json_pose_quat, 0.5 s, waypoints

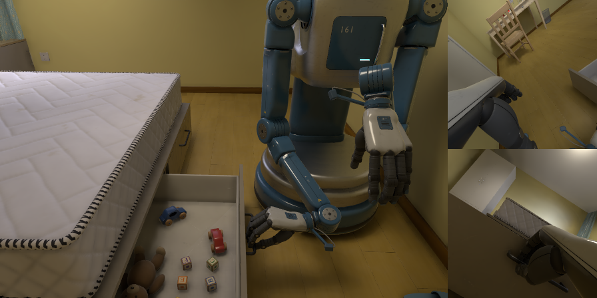R 527 -343 187, 11 -69 -71, 1 -72 70, 0, tips 22 60 175, 30 82 177, 6 80 177, -17 82 172, -39 81 155. L 599 -60 527, 0 0 -100, -100 0 0, 136, tips 21 15 175, 30 -148 177, 6 -149 178, -18 -150 173, -40 -147 146. Camera 1290 -425 996, -88 -3 -48, -4 100 0
{"right": {"position": [0.527, -0.343, 0.187], "rotation": [0.376, 0.925, 0.025, 0.049], "gripper": 0.000, "thumb": [0.022, 0.060, 0.175], "index": [0.030, 0.082, 0.177], "middle": [0.006, 0.080, 0.177], "ring": [-0.017, 0.082, 0.172], "little": [-0.039, 0.081, 0.155]}, "left": {"position": [0.599, -0.060, 0.527], "rotation": [0.000, -0.707, 0.707, 0.002], "gripper": 0.136, "thumb": [0.021, 0.015, 0.175], "index": [0.030, -0.148, 0.177], "middle": [0.006, -0.149, 0.178], "ring": [-0.018, -0.150, 0.173], "little": [-0.040, -0.147, 0.146]}}

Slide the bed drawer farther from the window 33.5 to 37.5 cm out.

{"right": {"position": [0.527, -0.337, 0.193], "rotation": [0.375, 0.925, 0.021, 0.054], "thumb": [0.022, 0.059, 0.175], "index": [0.030, 0.083, 0.177], "middle": [0.006, 0.081, 0.177], "ring": [-0.018, 0.083, 0.172], "little": [-0.039, 0.082, 0.155]}, "left": {"rotation": [0.000, -0.707, 0.707, 0.001]}}
